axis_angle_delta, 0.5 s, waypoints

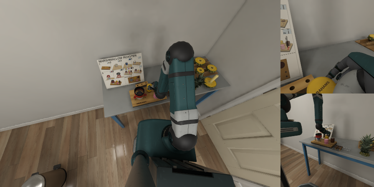R 514 133 962, 28 55 -79, 89 -46 0, 34, tips 15 13 124, 15 79 126, 6 45 63. Base. Camera 5 179 1722, 48 5 -87, 10 -100 0

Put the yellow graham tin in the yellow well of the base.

position: 0.0 0.0 -1.6; rotation: -0.60 -0.65 -0.46 0.3; gripper: 1.9; thumb: 0.1 2.1 -0.3; index: 0.2 -2.0 -0.3; middle: 0.0 0.0 0.1
